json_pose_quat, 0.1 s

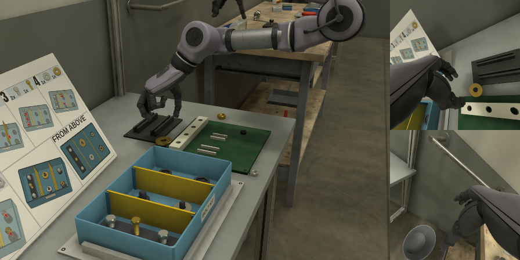R 390 -270 242, 0 0 -100, 100 0 0, 96, tips 15 -12 123, 26 105 124, 5 106 125, -16 106 122, -40 102 103. L 355 371 96, -3 -3 -100, -91 -42 4, 54, tips 15 -13 124, 24 -81 125, 5 -82 126, -11 -40 66, -27 -37 60. Base. Camera -91 1225 513, 35 -83 -44, -92 -38 0
{"right": {"position": [0.390, -0.270, 0.242], "rotation": [0.001, 0.709, 0.706, 0.000], "gripper": 0.096, "thumb": [0.015, -0.012, 0.123], "index": [0.026, 0.105, 0.124], "middle": [0.005, 0.106, 0.125], "ring": [-0.016, 0.106, 0.122], "little": [-0.040, 0.102, 0.103]}, "left": {"position": [0.355, 0.371, 0.096], "rotation": [0.022, 0.843, -0.537, -0.005], "gripper": 0.054, "thumb": [0.015, -0.013, 0.124], "index": [0.024, -0.081, 0.125], "middle": [0.005, -0.082, 0.126], "ring": [-0.011, -0.040, 0.066], "little": [-0.027, -0.037, 0.060]}, "base": [0.000, 0.000, 0.000]}

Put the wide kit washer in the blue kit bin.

{"right": {"rotation": [0.001, 0.708, 0.706, 0.001]}, "left": {"position": [0.367, 0.352, 0.070], "rotation": [0.018, 0.900, -0.436, 0.000], "thumb": [0.015, -0.012, 0.124]}}
